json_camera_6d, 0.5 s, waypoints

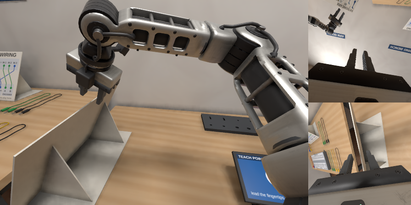R -176 -21 387, -41 56 72, 86 51 9, 40. L -550 10 20, 43 -43 80, -90 -27 34, 19. Base. Head -35 25. Camera 436, 0 -91 -42
{"right": {"position": [-0.176, -0.021, 0.387], "rotation": [0.316, -0.651, 0.690, 0.858, 0.507, 0.086], "gripper": 0.040}, "left": {"position": [-0.550, 0.010, 0.020], "rotation": [-0.074, 0.862, 0.501, -0.900, -0.275, 0.340], "gripper": 0.019}, "base": [0.000, 0.000, 0.000], "head": [-0.611, 0.437]}

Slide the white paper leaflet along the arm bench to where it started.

{"right": {"position": [-0.199, 0.011, 0.423], "rotation": [0.325, -0.649, 0.688, 0.856, 0.511, 0.078], "gripper": 0.040}, "left": {"position": [-0.550, 0.010, 0.020], "rotation": [-0.074, 0.862, 0.501, -0.900, -0.275, 0.339], "gripper": 0.019}, "base": [0.000, 0.000, 0.000], "head": [-0.613, 0.437]}
